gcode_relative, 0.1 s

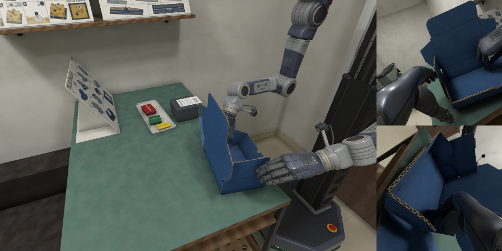R 535 -77 838, 49 -17 -85, 35 94 1, 0, tips 16 42 123, 20 55 126, 4 50 124, -12 46 120, -27 49 109. L 460 153 879, 40 -36 -84, -89 9 -45, 93, tips 15 6 125, 20 -102 125, 4 -100 125, -12 -101 122, -27 -101 104. Base. Camera 859 483 1387, -29 -77 -57, -93 37 -2

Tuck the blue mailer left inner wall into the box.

T1 G91 G1 X-0.5 Y-0.2 Z-0.3
T1 M100 (thumb) 4.2 1.9 -1.5
T1 M100 (index) 0.1 2.4 1.9
T1 M100 (little) 1.3 -0.1 0.5
T2 G91 G1 X5.0 Y-6.4 Z2.0 A0.4 B-0.5 C1.3 S91.9
